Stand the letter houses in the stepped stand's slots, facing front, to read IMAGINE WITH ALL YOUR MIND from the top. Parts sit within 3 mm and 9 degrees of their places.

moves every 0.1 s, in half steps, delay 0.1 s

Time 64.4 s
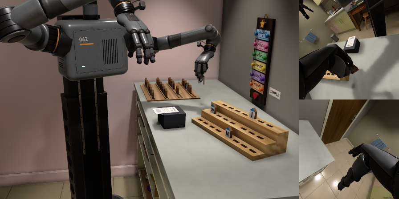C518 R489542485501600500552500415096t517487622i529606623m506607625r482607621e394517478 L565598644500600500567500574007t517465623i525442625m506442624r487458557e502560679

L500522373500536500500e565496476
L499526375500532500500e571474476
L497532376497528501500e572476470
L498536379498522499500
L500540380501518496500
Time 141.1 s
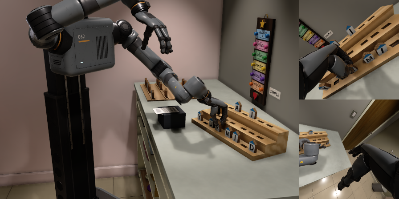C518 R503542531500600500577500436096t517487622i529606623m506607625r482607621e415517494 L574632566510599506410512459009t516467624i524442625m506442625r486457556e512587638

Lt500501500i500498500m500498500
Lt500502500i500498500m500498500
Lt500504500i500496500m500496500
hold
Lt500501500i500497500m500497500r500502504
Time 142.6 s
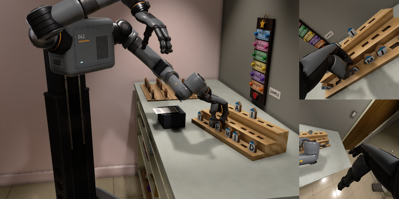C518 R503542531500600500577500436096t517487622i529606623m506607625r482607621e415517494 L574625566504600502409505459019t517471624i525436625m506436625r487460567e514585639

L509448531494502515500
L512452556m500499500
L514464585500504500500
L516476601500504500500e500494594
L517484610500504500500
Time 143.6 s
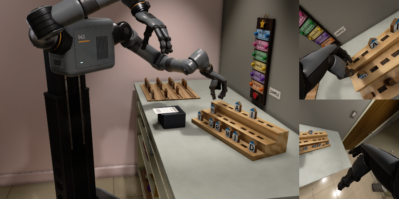C518 R503542531500600501577500436096t517487622i529606623m506607625r482607621e415517494 L580613612500600500406500465021t517472624i525434625m506435625r487459567e508581680

L500498610500504500500e457468588
L498500611502504501500
L496502610502504501500
L494500609500504500500
L489502610500504500500
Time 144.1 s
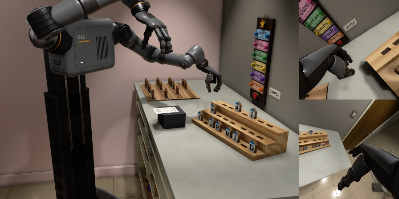C518 R503542531500600501577500436096t517487622i529606623m506607625r482607621e415517494 L579613642500600500405499469021t517472624i525434625m506435625r487459567e493573701

L488502609501504498500
L486504608502504501500
L484504607502504501500
L483506609502504501500e429482534
L481506609500504500500e431480529
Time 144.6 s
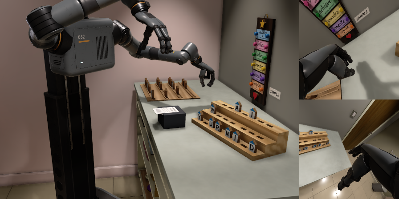C518 R503542531500600501577500436096t517487622i529606623m506607625r482607621e415517494 L575614671499600500404500473021t517472624i525434625m506435625r487459567e474569713

L479506608500504500500e433484523
L478506607e437486518
L476506606503504499500e440484515
L476508606e447488509
L476508606500504500500e451508498
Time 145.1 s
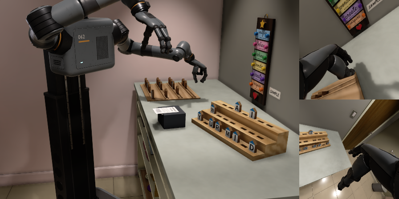C518 R503542531500600500577500436096t517487622i529606623m506607625r482607621e415517494 L569616700500600500403500477021t517472624i525434625m506435625r487459567e457565717

L476508606500504500500e459514495
L476510606500504500500e467520491
L476512606502504501500e475516492
L476512606500504500500e485522488
L476512606500504500500e494510493
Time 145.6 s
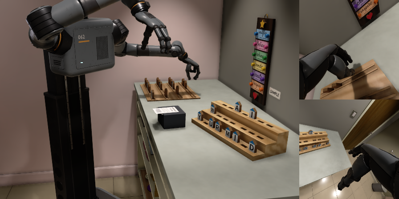C518 R503542531500600500577500436096t517487622i529606623m506607625r482607621e415517494 L563618729500600500402500481021t517472624i525434625m506435625r487459567e449570715

L478514607502504501500e503494503
L480512606502504501500
L484512595500504500500
L490510580500504500500
L494508560
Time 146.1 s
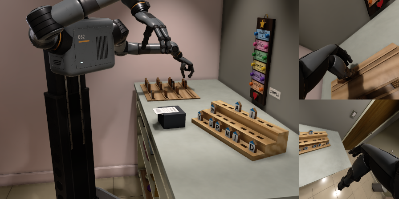C518 R503542532501600500577500436096t517487622i529606623m506607625r482607621e415517494 L557622755500600499401499484021t517472624i525434625m506435625r487459567e453567716

L496504539503502499500
L496504520
L499500508
hold
hold
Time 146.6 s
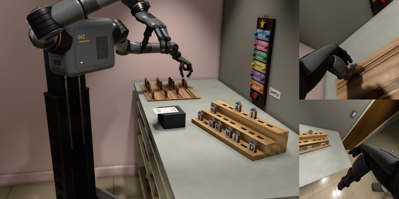C518 R503542531500600500577500436096t517487622i529606623m506607625r482607621e415517494 L557622761500600500401500485021t517472624i525434625m506435625r487459567e455567717

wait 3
L498500499
hold
L498500499
hold
hold
L500518494500498500500
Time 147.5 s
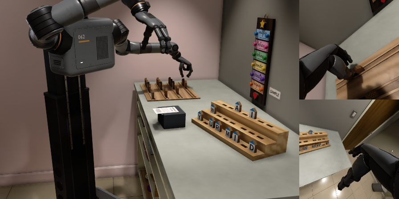C518 R503542531500600500577500436096t517487622i529606623m506607625r482607621e415517494 L557622761500600500401500485021t517472624i525434625m506435625r487459567e455567717

L502536488
L503544486500498500500
L504542489500498500500t500496500i500503500m500503500
L500534494t500494500i499505500m500506500
L501522498t500494500i499505500
